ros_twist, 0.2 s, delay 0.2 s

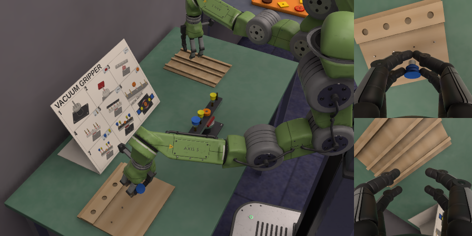R 526 -409 130, 0 0 -100, -61 79 0, 43, tips 18 -30 146, 18 29 146, -18 30 146, -18 -29 146. L 540 273 97, 23 -12 -97, -47 -88 0, 0, tips 18 6 146, 18 -8 146, -18 -21 146, -18 20 146. Base. Camera 227 949 1130, 18 -68 -71, -97 -26 0

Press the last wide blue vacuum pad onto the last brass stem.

right_twist: {linear: {x: 0.002, y: 0.000, z: -0.001}, angular: {x: 0.00, y: 0.00, z: 0.00}}
right_gripper: {position: 0.043}
right_thumb: {thumb_x: 0.000, thumb_y: 0.000, thumb_z: 0.000}
right_index: {index_x: 0.000, index_y: 0.000, index_z: 0.000}
right_middle: {middle_x: 0.000, middle_y: 0.000, middle_z: 0.000}
right_ring: {ring_x: 0.000, ring_y: 0.000, ring_z: 0.000}
left_twist: {linear: {x: -0.007, y: -0.062, z: -0.002}, angular: {x: 0.21, y: 0.13, z: -1.46}}
left_gripper: {position: 0.000}
left_thumb: {thumb_x: 0.000, thumb_y: 0.000, thumb_z: 0.000}
left_index: {index_x: 0.000, index_y: 0.000, index_z: 0.000}
left_middle: {middle_x: 0.000, middle_y: 0.000, middle_z: 0.000}
left_ring: {ring_x: 0.000, ring_y: 0.000, ring_z: 0.000}
cmd_vel: {linear: {x: 0.000, y: 0.000}, angular: {z: 0.00}}
